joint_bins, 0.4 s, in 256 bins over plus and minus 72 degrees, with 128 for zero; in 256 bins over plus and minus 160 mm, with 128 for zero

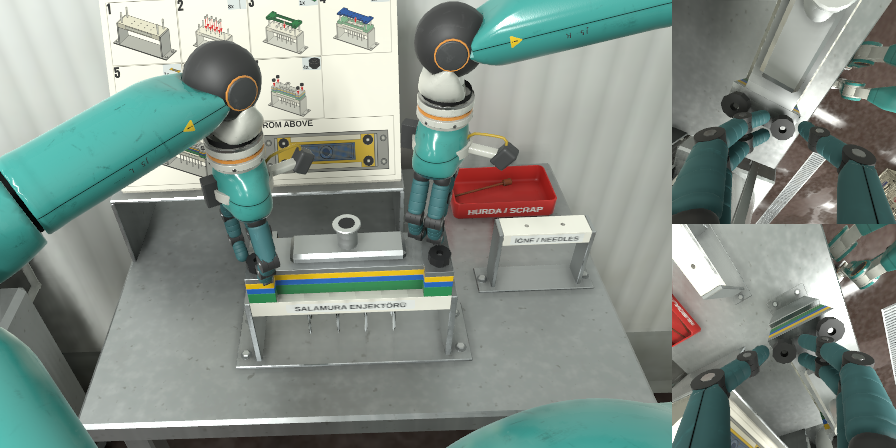R joints 147 63 -110 107 -59 73 107, 469 -127 189, 0 1 -100, -71 71 1, 31, tips 0 -25 145, 12 24 147, -12 23 146. L joints 116 55 -68 98 -78 99 -104, 493 94 187, 0 0 -100, -100 -9 0, 31, tips 0 24 145, 12 -23 147, -12 -23 147. Torso joints 403. Base. Camera -24 165 692, 71 -24 -66, -36 -93 -5

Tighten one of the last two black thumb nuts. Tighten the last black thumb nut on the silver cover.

119 129 141 128 122 136 42 63 128 128 128 128 128 128 128 128 128 131 128 124 127 130 126 218 63 128 128 128 128 128 128 128 128 128 128 128 128 128
